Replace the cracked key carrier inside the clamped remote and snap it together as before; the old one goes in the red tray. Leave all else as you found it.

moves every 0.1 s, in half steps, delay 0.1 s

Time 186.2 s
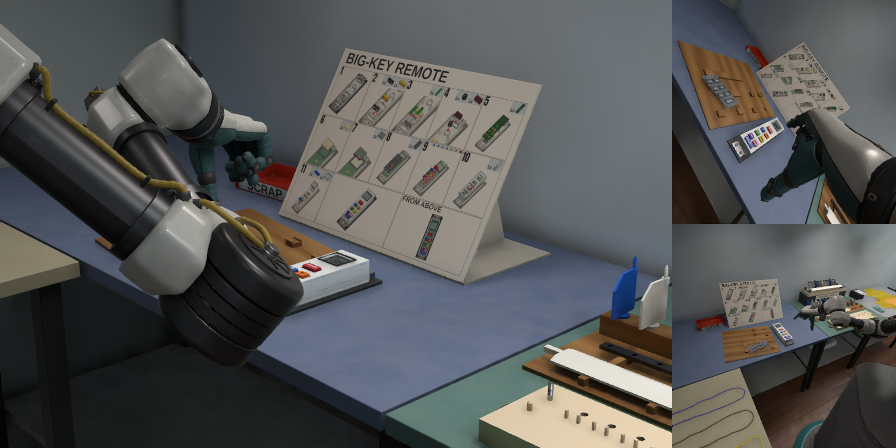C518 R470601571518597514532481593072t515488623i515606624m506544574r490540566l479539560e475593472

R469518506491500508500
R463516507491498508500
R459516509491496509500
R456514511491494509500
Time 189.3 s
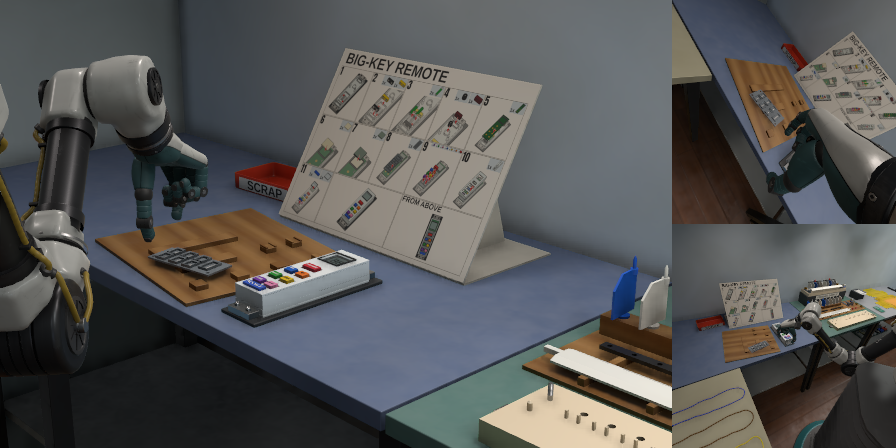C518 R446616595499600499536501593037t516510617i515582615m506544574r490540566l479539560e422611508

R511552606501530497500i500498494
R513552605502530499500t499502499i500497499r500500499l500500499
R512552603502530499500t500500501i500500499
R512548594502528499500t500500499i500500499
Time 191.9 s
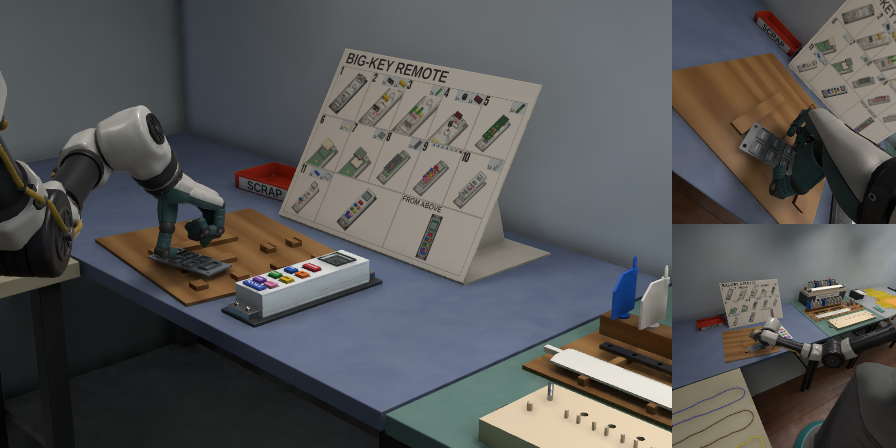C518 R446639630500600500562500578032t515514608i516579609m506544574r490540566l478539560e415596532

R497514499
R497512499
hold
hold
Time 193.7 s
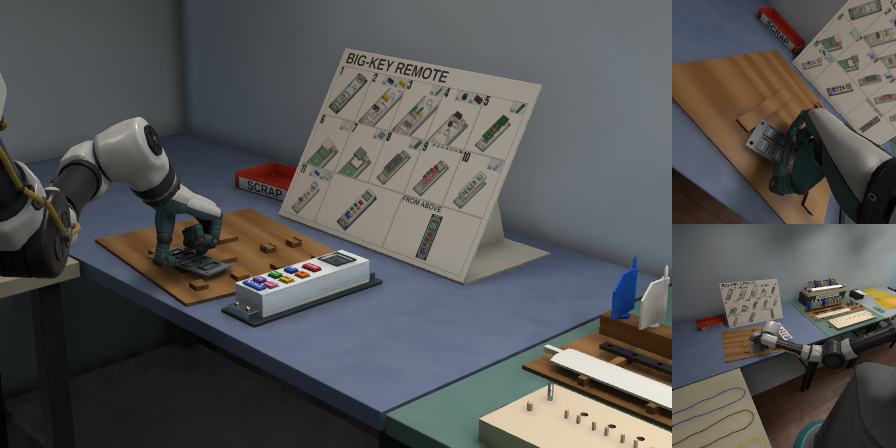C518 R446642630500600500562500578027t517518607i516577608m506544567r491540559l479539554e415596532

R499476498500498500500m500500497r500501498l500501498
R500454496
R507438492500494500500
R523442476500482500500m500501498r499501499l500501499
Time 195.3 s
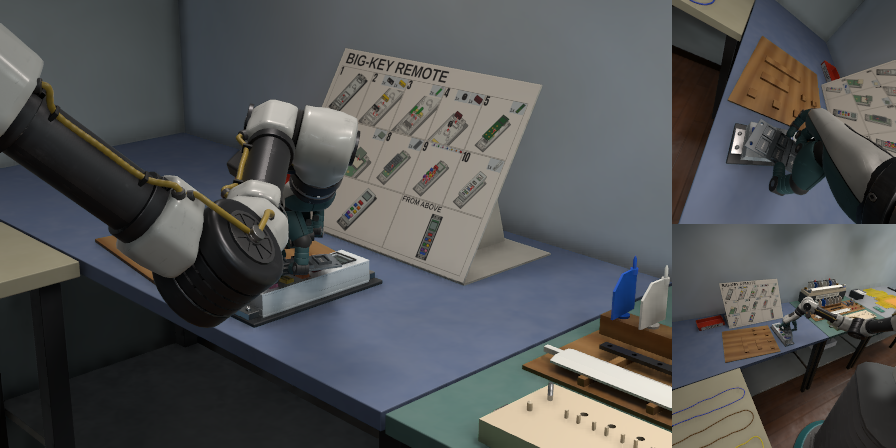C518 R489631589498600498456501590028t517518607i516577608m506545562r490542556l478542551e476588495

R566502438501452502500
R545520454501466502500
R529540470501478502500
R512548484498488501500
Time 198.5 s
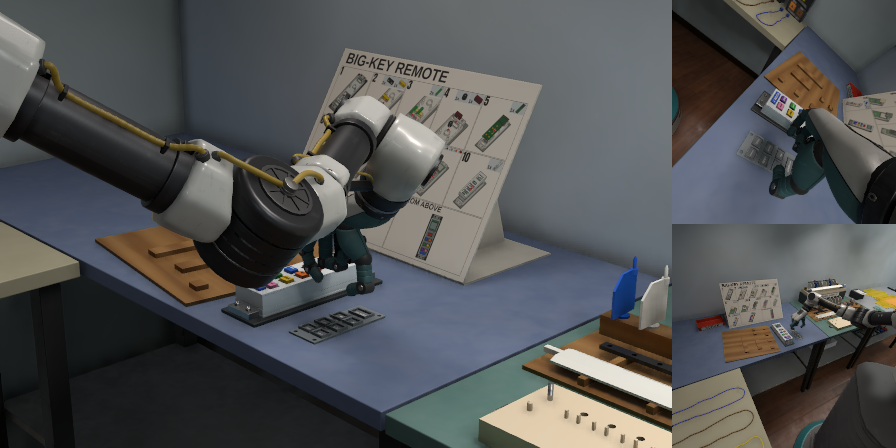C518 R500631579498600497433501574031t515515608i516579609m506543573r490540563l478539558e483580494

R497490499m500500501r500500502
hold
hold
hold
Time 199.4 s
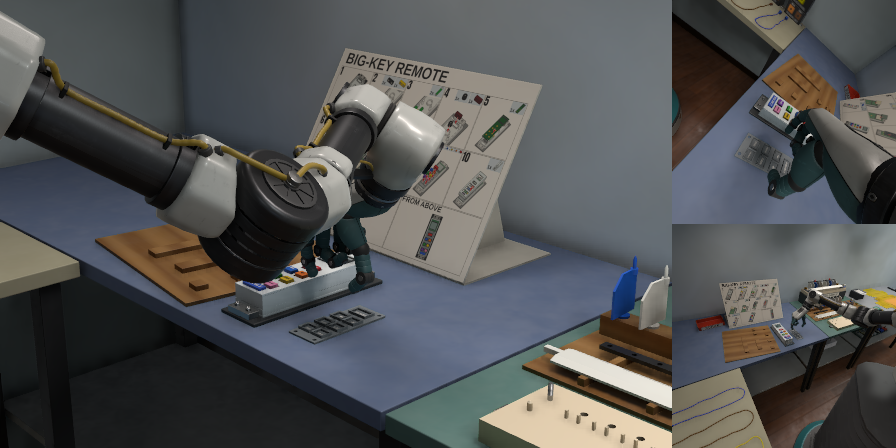C518 R500629579497600497433501574061t518501622i518598624m505557611r490540565l479539560e483579494

Rt498488502i505505501m501548515
Rt498494499i504504499m501527501
Rm500510499
hold
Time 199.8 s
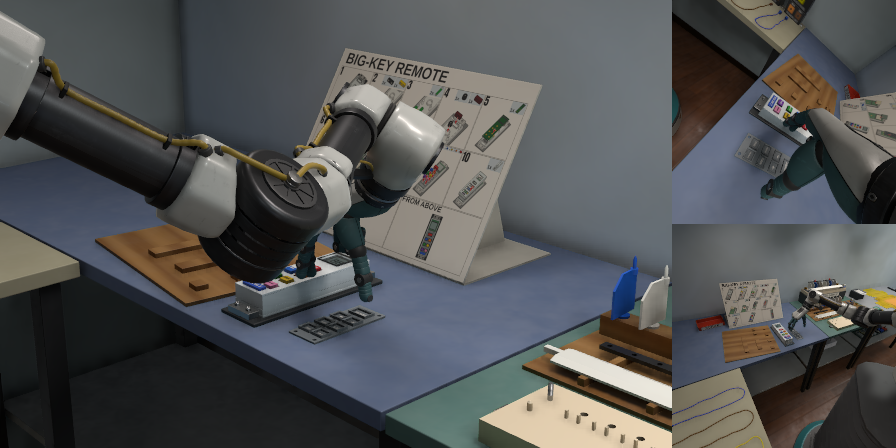C518 R500629579497600497433501574096t515488623i524605624m506605625r490540565l479539560e483579494

hold
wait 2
R492496511502500499500t500511502i500492502m500494500
R485494527t500516502i500483502m500488500
R471494555503500498500t500511501i500485501m500488500
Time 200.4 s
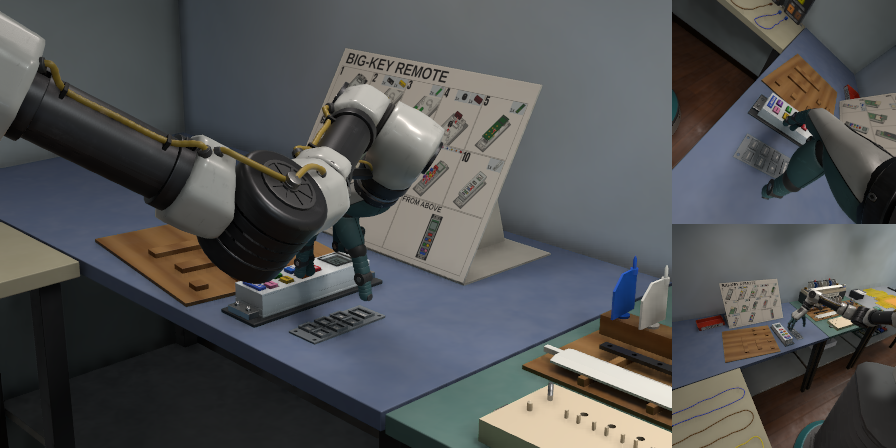C518 R499629581498600497433500574086t515497624i524597626m506600625r490540565l479539560e482581496

R462496579503500498500i500496500m500489500
R457496591505500497500t500503500i500499500m500495500
R458496585t500503500m501500500
R466498562503500498500t501510500i499495500m500498500r500500499l500500499
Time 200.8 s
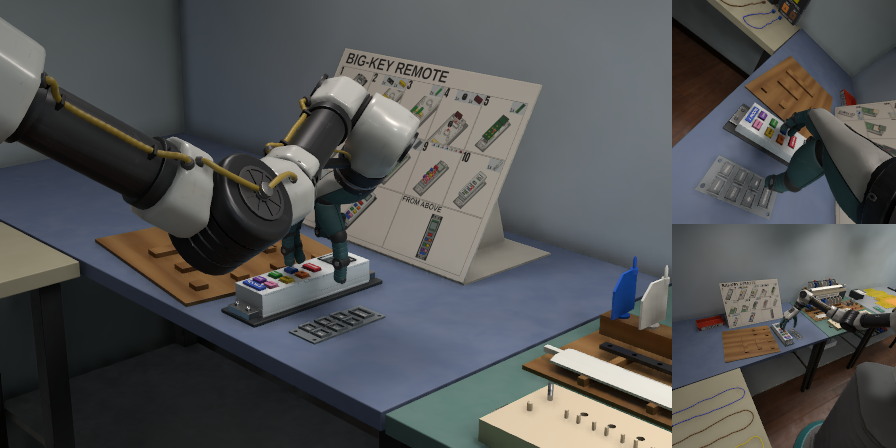C518 R492629597499600500433499574072t515503624i524590626m506591625r490540565l479539560e471584513

R475502541t500503500i500501500m500498500r500500501l500499500
R488502520t500510500i500497500m500493500r500500499l500500498
Rt500496500i500501499m500499500r500500501l500500501
R499496498502502499500m500501500l500500501
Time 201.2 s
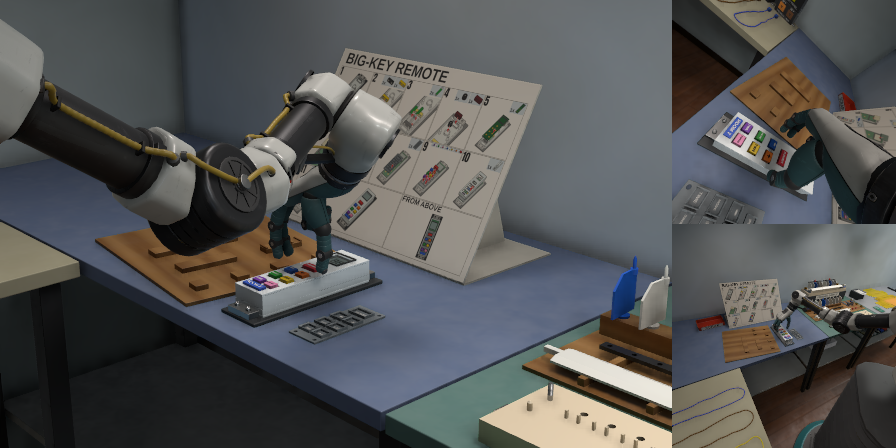C518 R489630603499600501433499574061t515511625i524588626m506587625r490540565l479539559e467583519

Rl500500501
hold
hold
R498504497
R498512497
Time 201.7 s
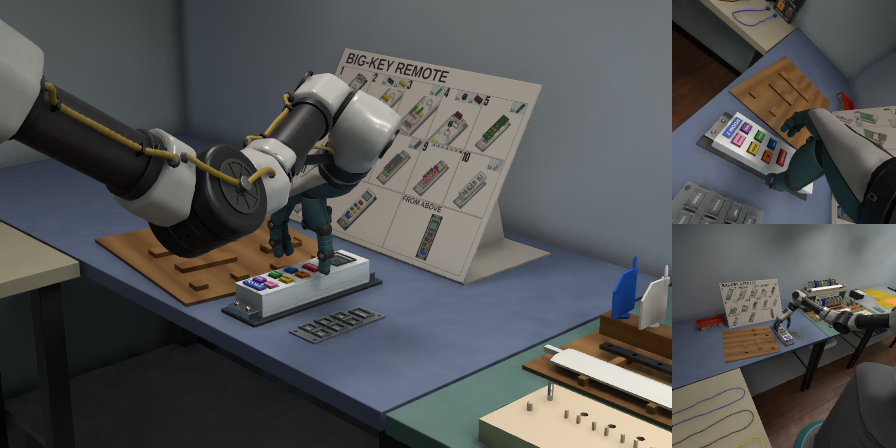C518 R489630603499600501433498575069t515505624i524589625m506589625r490540566l479539560e467584519

R498518497
R498520497
R497518499
R496516497
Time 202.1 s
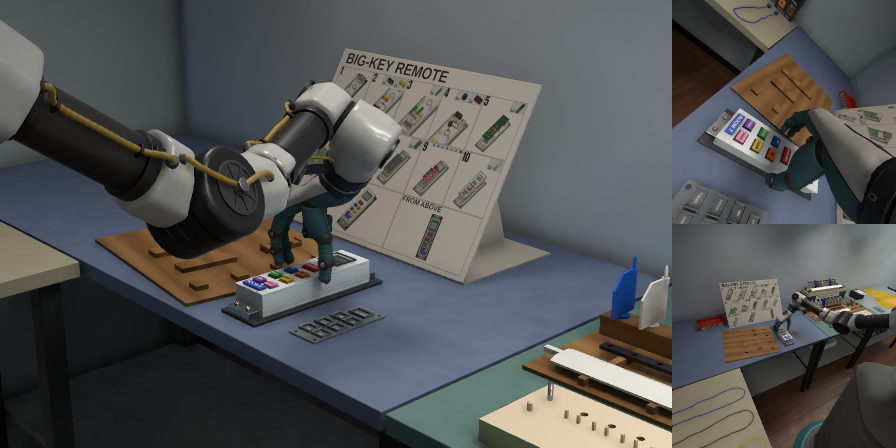C518 R490634603499600501433498575069t515505624i524589625m506589625r490540566l479539560e466584519

hold
R498502497
hold
Rt500505500i500494500m500495500
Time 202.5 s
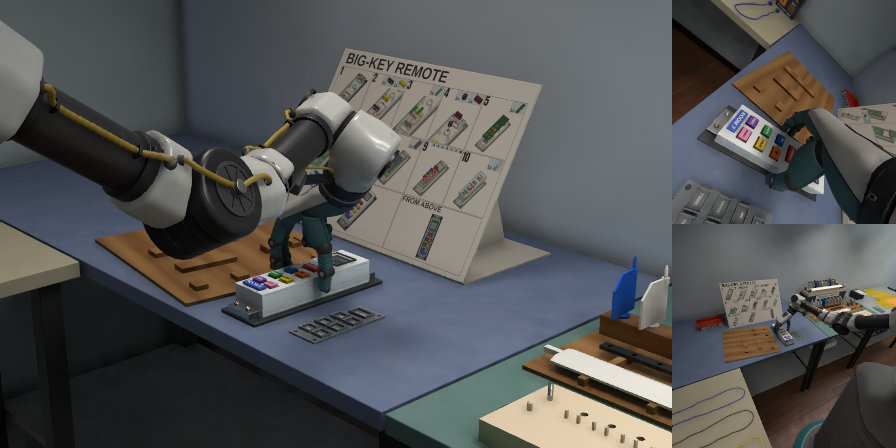C518 R490636603499600501433498575069t515505624i524589625m506589625r490540566l479539560e466584519

hold
Rt500505500i500494500m500495500
Rt500504500i500494500m500495500
Rt500504500i500494500m500495500
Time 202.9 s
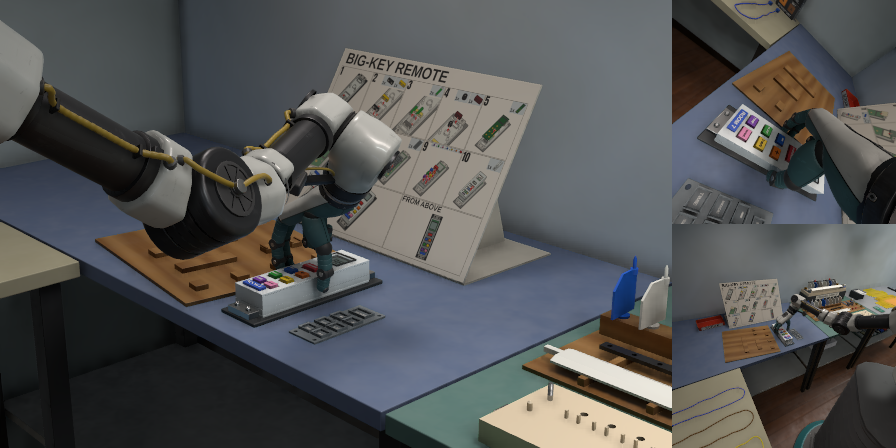C518 R490636603499600501433498575059t515510624i524583625m506584625r490540566l479539560e466584519

Rt500504500i500500501m501500500
Rt500507499i500496500m500496499
Rt502527495i499486498m500487497r500500497l500500498
Rt503542488i498476496m499478494l501500497
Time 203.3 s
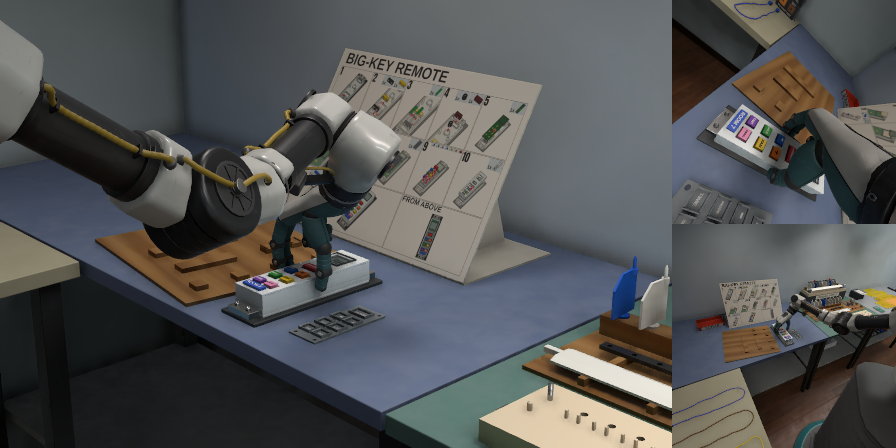C518 R490636603499600501433498575053t515514624i524582625m506582625r490540565l478539559e466584519

Rt504547484i498474494m499475492r500500497
Rt505548483i498472494m499473492r500500497l501501497
hold
Rt505548482r500500497l500500498
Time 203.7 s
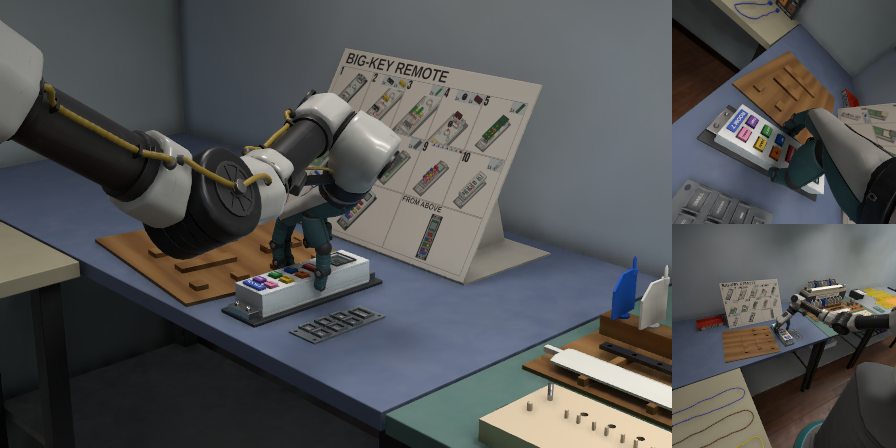C518 R489636603499600501433498575051t515514624i524580625m506581625r491540561l479540555e466584519

Rr500500497l500500498
hold
R498494497r499501497l500501498
R498488497
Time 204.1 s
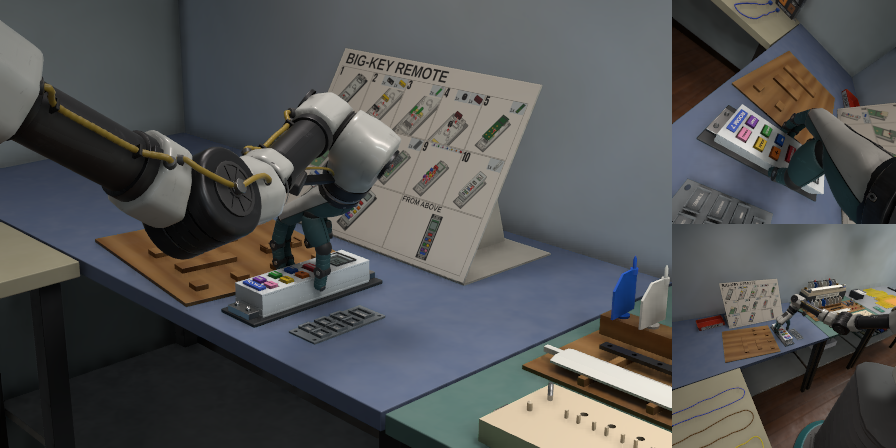C518 R490636603499600501433499575051t515514624i524581625m507581625r490541558l479540553e466584519

R498482497
R498472497r500501499l500501499
R498464497
R496458497
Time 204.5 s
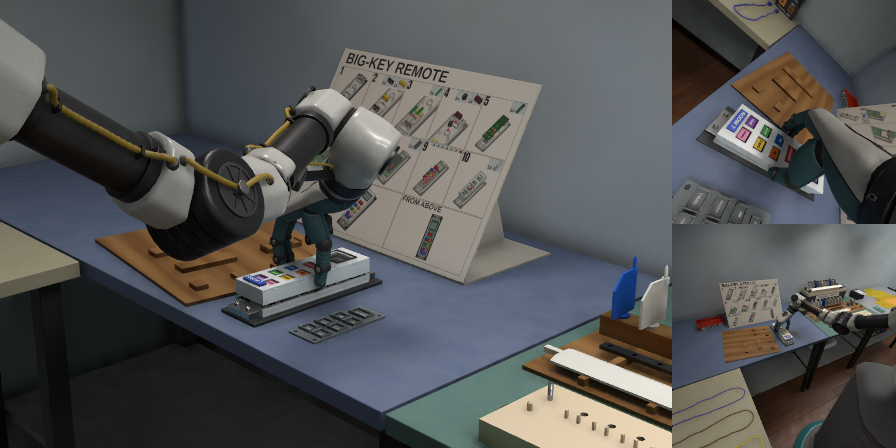C518 R490633603499600501433498575051t515514624i524580625m507581625r490542557l478542552e467584518

R496464497r500501499l500500499
R498470501
hold
hold
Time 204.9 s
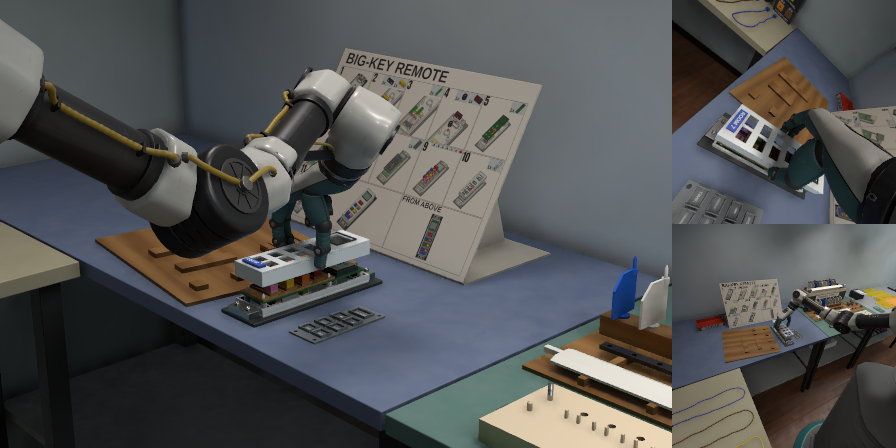C518 R490628603499600501433498575051t515514624i524580625m507581625r490542556l478542551e468583518

hold
hold
R504496495500508500500t504542486i498477495m499478493r500501500
R517496493500518500500t503536490i498480496m499481494
R537496488499534498500t503531492i498482497m499483495
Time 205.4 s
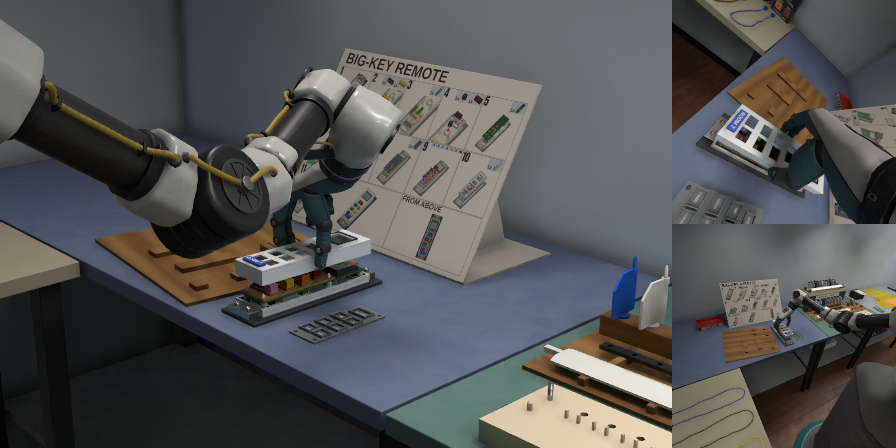C518 R491628603499600501437499578051t515514624i524580625m506581625r490543556l478542551e468584517

R554496486499546498500t503529493i498484497m499484496
R569498484500558500500t502527495i499485498m500486497
R575498483500566500500t501526495i499486498m500487497
R579498481500568500500t501525495m500488497
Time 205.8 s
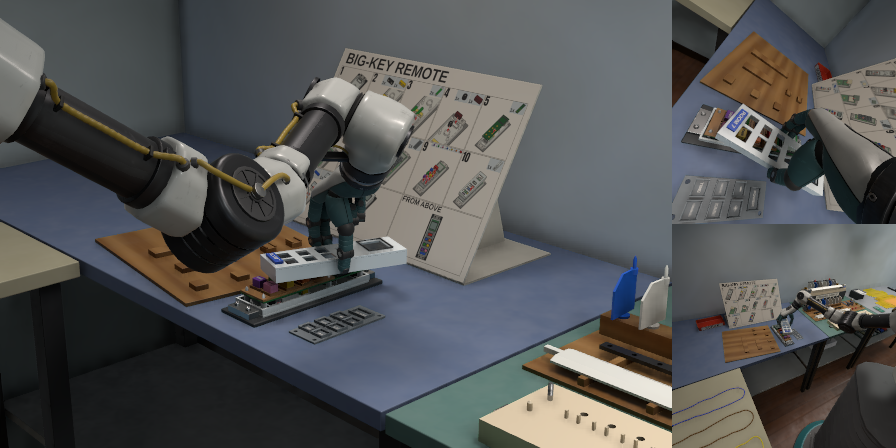C518 R504629600499600501469499595052t516513624i524580625m506580625r490543556l478542551e473584509

R579498481499568498500t501524496i499487499
R579498481501568497500
R577498482501570497500i499488499m499489498
R579498481502570499500t501523496
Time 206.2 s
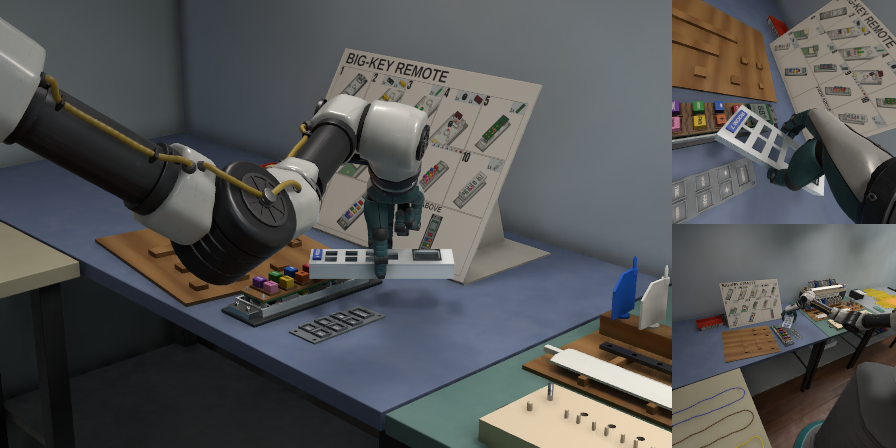C518 R519629597500600500514500599052t516512624i524580626m506580625r490543556l478542551e475585504

R578498484500568500500
R575498483499564498500
R566500486499560498500
R554510486499550498500
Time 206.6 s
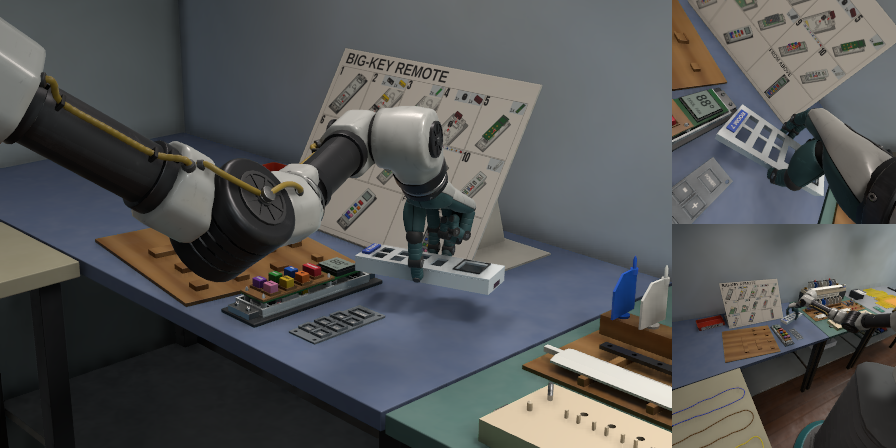C518 R535630594501600500555499584052t516512624i523580626m506580625r490543556l478542551e474584508

R542524488499538498500
R523540492499524498500
R509546495
R498540497
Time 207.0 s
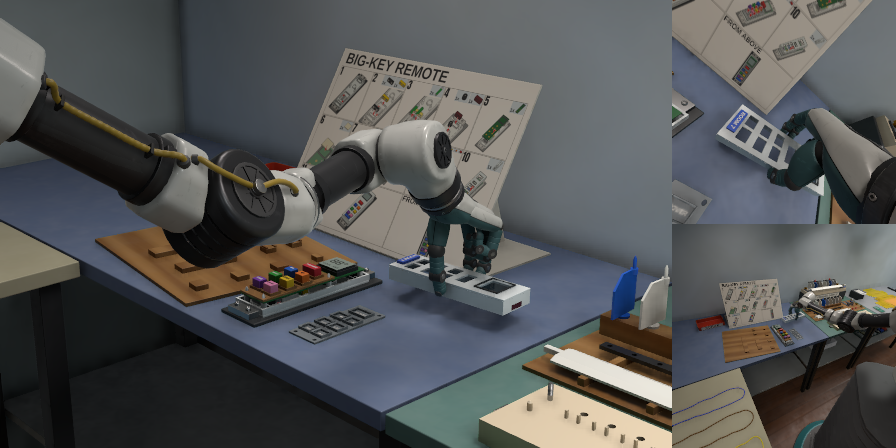C518 R541637593501600500569500572052t516512624i523580626m506580625r490543556l478542551e471584514

R498524497
R496510497
R496502497
Rt500522497m500490498
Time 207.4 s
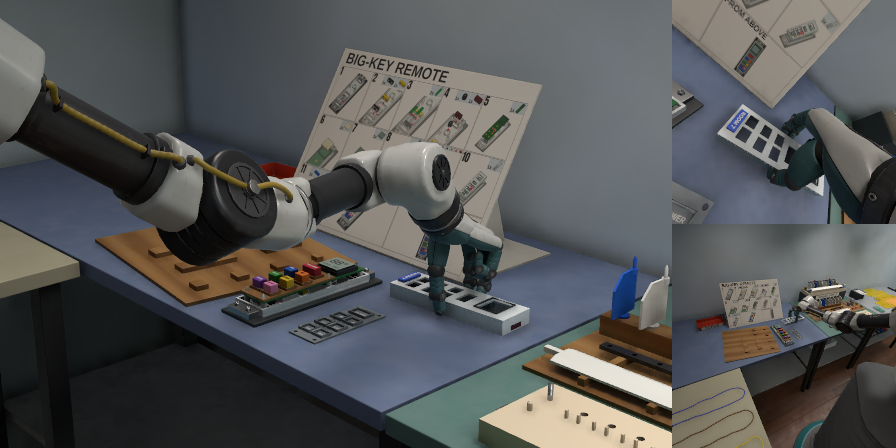C518 R541641593501600500569499572052t516512624i523580626m506580625r490543556l478542551e470584515

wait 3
Rt500517498i500491499m500492499
Rt500506500i500497500m500497500
Rt500499500i500501500m500501500
Rt500497500i500503500m500503500
R496496497t500496500i500505500m500505500
Rt500493500i500508500m500508500r500498503l501499504
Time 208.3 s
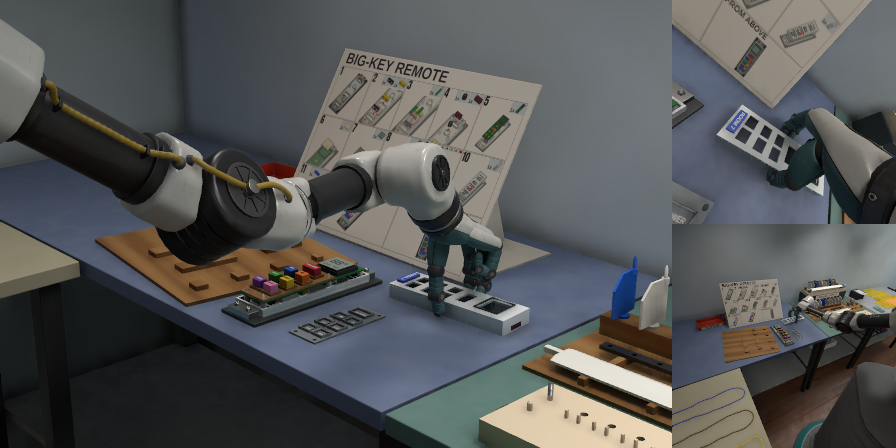C518 R541641593501600500569499572059t515509625i524583626m506583626r490543556l478542551e470584515

Rt500496500i500506500m500506500r500499503l500499503
Ri500503500m500503500r500498506l501498506
Rr500499504l500499503
Rl500500503
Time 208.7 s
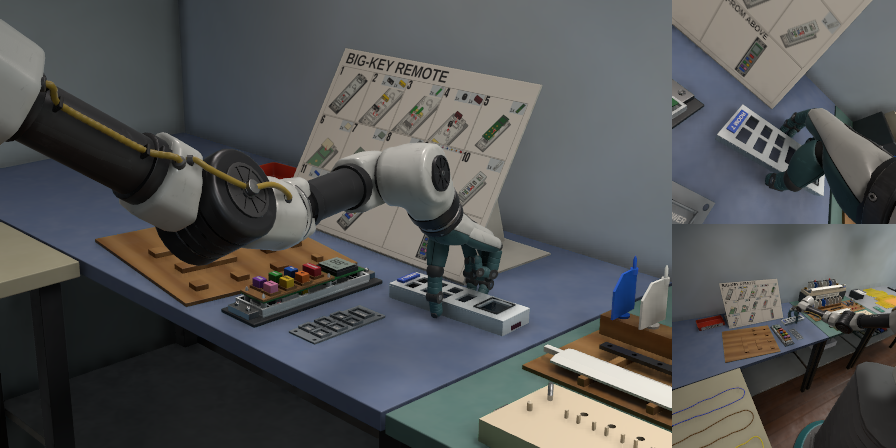C518 R541641593501600500569499572069t515505625i524589626m506589626r490541562l478539556e470584515

Rt500501500r500500502l500500502
R496486497
R496474497r500500502
R496456497r500500502l501500501
R498448497
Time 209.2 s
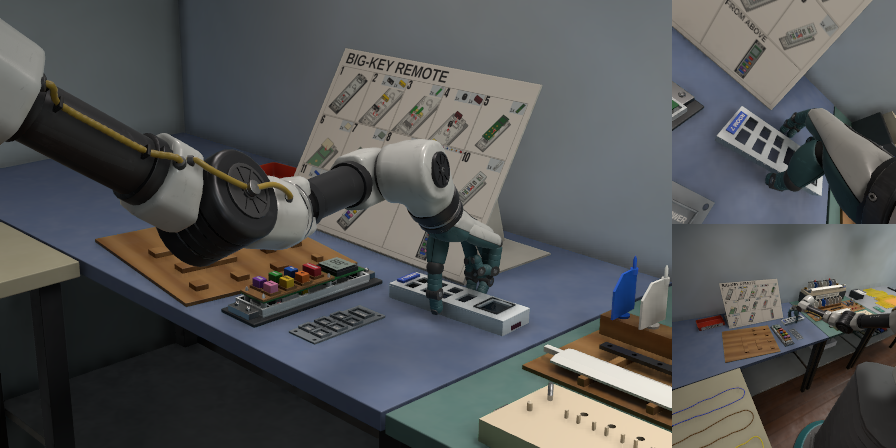C518 R541638593502600500569499572068t515505625i524589626m506589626r490541564l478539558e471584514

R498450497
R498458497r500499501l500500501
R496476497
R496488497
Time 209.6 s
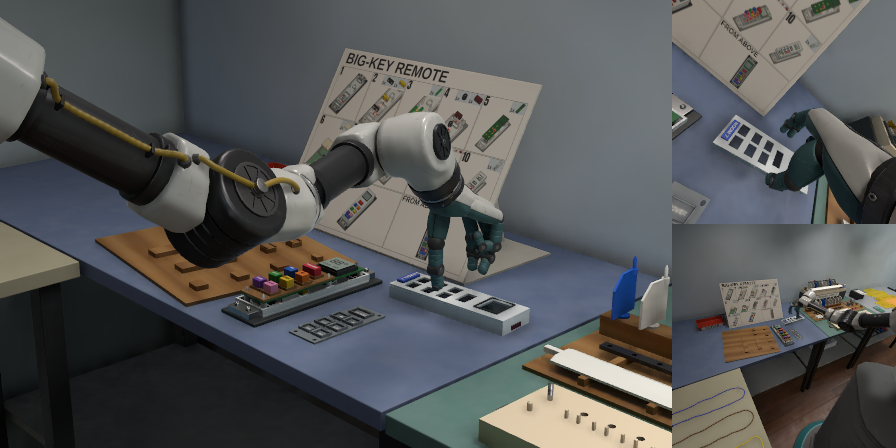C518 R541630593502600500569499572068t515505625i524589626m506589626r490540566l479539560e473583512

hold
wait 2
Rt500499500m500499499
Rt500496500i498505500m499487496
Rt500490500i495511500m499465480
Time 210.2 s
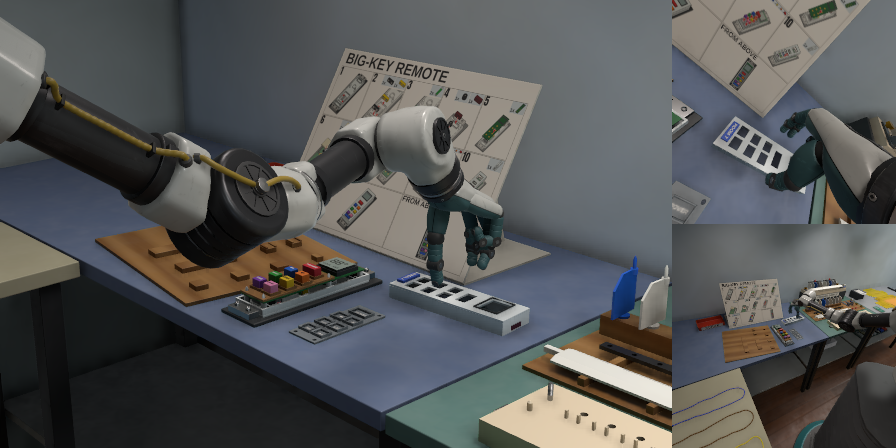C518 R541630593501600500569499572068t515504625i523590626m506585624r490540566l479539560e473583511

Rt500486499i493514498m500461463
Rt500487499i494511498m501473460
hold
hold
